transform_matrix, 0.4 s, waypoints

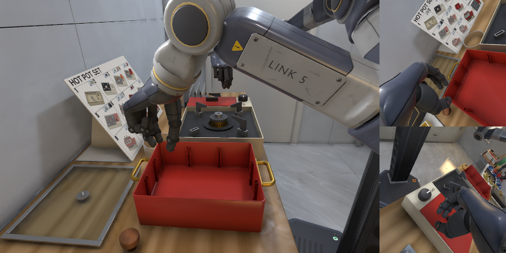R 457 -156 139, -2 2 -100, -64 77 2, 14, tips 15 32 125, 24 62 126, 6 61 125, -10 41 66, -22 39 60. L 383 431 192, 0 0 -100, -97 26 0, 24, tips 15 -27 124, 24 -66 125, 7 -66 125, -10 -40 66, -21 -39 60. Base. Camera 161 735 399, 42 -80 -43, -89 -45 -5
right matrix: -0.772 -0.636 -0.016 0.457 -0.636 0.771 0.018 -0.156 0.001 0.024 -1.000 0.139; gripper: 0.014; thumb: 0.015 0.032 0.125; index: 0.024 0.062 0.126; middle: 0.006 0.061 0.125; ring: -0.010 0.041 0.066; little: -0.022 0.039 0.060
left matrix: -0.259 -0.966 0.000 0.383 -0.966 0.259 -0.001 0.431 0.000 -0.001 -1.000 0.192; gripper: 0.024; thumb: 0.015 -0.027 0.124; index: 0.024 -0.066 0.125; middle: 0.007 -0.066 0.125; ring: -0.010 -0.040 0.066; little: -0.021 -0.039 0.060
base: 0.000 0.000 0.000

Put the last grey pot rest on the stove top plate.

right matrix: -0.926 -0.377 0.000 0.523 -0.377 0.926 0.001 -0.248 0.000 0.001 -1.000 0.120; index: 0.024 0.061 0.125; little: -0.021 0.039 0.060
left matrix: -0.259 -0.966 0.000 0.383 -0.966 0.259 0.000 0.431 0.000 0.000 -1.000 0.192
